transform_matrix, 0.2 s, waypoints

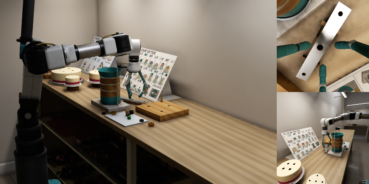R 603 190 46, -1 1 -100, 76 65 0, 56, tips 0 -35 200, 29 17 200, -30 17 199. Base. Camera 4 -1943 674, 27 93 -26, 96 -28 0
matrix: -0.654 0.757 -0.006 0.603 0.757 0.654 0.009 0.190 0.011 0.002 -1.000 0.046; gripper: 0.056; thumb: 0.000 -0.035 0.200; index: 0.029 0.017 0.200; middle: -0.030 0.017 0.199
base: 0.000 0.000 0.000

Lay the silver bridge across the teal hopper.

matrix: -0.654 0.757 -0.005 0.603 0.756 0.654 0.011 0.191 0.011 0.003 -1.000 0.028; thumb: 0.000 -0.034 0.200; index: 0.030 0.018 0.200
